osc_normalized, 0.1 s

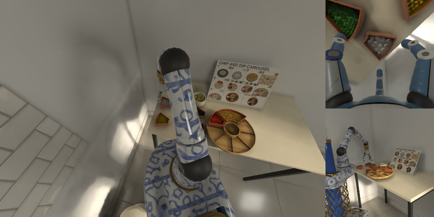R 562 -41 96, -3 -5 -100, 38 92 -5, 124, tips 0 -87 145, 53 31 146, -53 30 146. Base. Camera 10 132 775, 55 -16 -82, -27 -96 0

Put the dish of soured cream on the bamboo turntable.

[0.008, 0.003, -0.003, 0.000, 0.000, 0.000, -0.75, 0.000, 0.000, 0.000, 0.000, 0.000, 0.000, 0.000, 0.000, 0.000, 0.000, 0.000, 0.000]
